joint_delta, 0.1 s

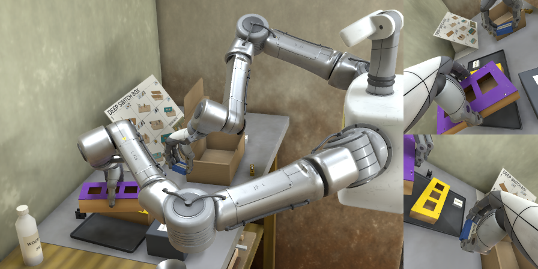R joints 108 29 -104 115 65 -82 130, 608 38 1042, 4 -6 -100, 95 -30 6, 44, tips 13 19 134, 25 79 135, 7 80 135, -11 81 131. L joints 62 58 -45 91 97 -68 -27, 713 240 1052, 3 -1 -100, -38 92 -2, 79, tips 11 -2 134, 25 -97 136, 7 -98 135, -11 -98 131. Torso joints 751. Base. Camera 21 1286 1803, 34 -84 -43, -93 -36 -4

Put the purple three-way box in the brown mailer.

R509542497561450528447485t501522496i499489498m500493499r500497499 L479540497588440547645485t500477499i499513500m500506500r500503500 B500500500
